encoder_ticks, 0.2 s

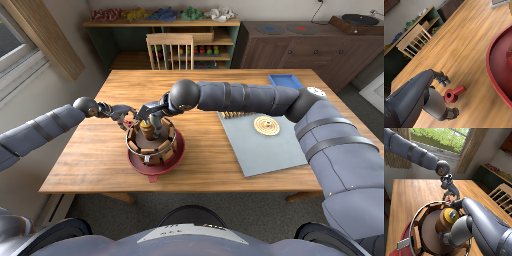R joints 80 14 -83 110 61 -59 57, 407 154 174, -18 24 -95, 67 74 5, 45, tips 15 16 124, 24 76 125, 6 77 125, -10 40 64, -21 39 57. L joints 49 65 -62 97 69 -45 8, 557 321 23, -2 -3 -100, -92 39 0, 64, tips 15 -7 124, 24 -86 125, 6 -86 125, -10 -41 64, -22 -40 58. Torso joints 616. Base. Camera 124 1 568, 60 1 -80, 2 -100 0
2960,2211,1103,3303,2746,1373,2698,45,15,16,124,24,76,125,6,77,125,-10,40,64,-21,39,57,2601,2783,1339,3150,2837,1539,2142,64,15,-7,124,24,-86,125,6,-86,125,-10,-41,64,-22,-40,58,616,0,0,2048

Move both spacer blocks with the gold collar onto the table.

2973,2209,1115,3305,2763,1362,2697,30,16,31,122,23,68,124,6,69,123,-10,40,61,-20,40,54,2611,2793,1346,3166,2844,1521,2147,64,15,-7,124,24,-86,125,6,-86,125,-10,-41,65,-21,-40,59,616,0,0,2048
